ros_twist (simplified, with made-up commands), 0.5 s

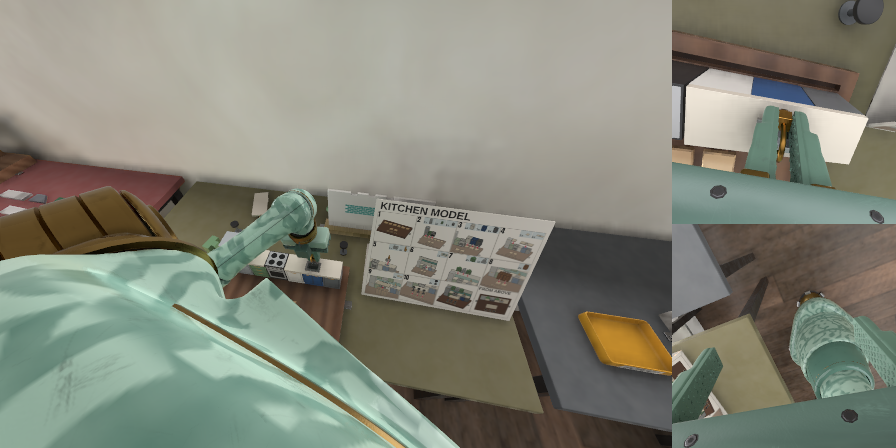R 309 -425 303, 0 0 -100, -93 -36 0, 110. L 304 307 126, 13 -4 -99, 49 -87 9, 11. Base. Head 39 50. Camera 87 49 668, 49 40 -77, 63 -77 0

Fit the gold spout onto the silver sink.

right_twist: {linear: {x: 0.000, y: 0.000, z: 0.000}, angular: {x: 0.00, y: 0.00, z: 0.00}}
right_gripper: {position: 0.110}
left_twist: {linear: {x: 0.008, y: -0.001, z: -0.010}, angular: {x: 0.06, y: 0.22, z: 0.00}}
left_gripper: {position: 0.000}
cmd_vel: {linear: {x: 0.000, y: 0.000}, angular: {z: 0.000}}
head: {pan: 0.00, tilt: 0.00}
